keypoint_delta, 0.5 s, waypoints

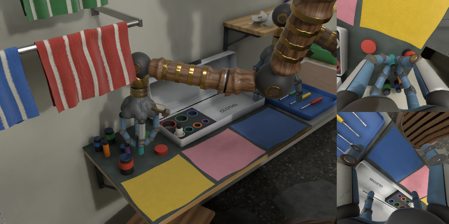R 390 590 1128, 0 100 0, -80 0 -61, 195, tips 0 -110 179, 109 0 179, 0 109 179, -109 0 179. L -133 675 922, -7 99 -10, 21 -8 -97, 19, tips 0 20 178, 20 0 178, 0 -19 179, -19 0 179. Base. Camera 1541, -2 52 86, 100 5 0

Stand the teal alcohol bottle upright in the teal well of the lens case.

R501500500499500501499500501 L568453551490501515504499487t500491495i486500492m500515492r514500492 B500500500
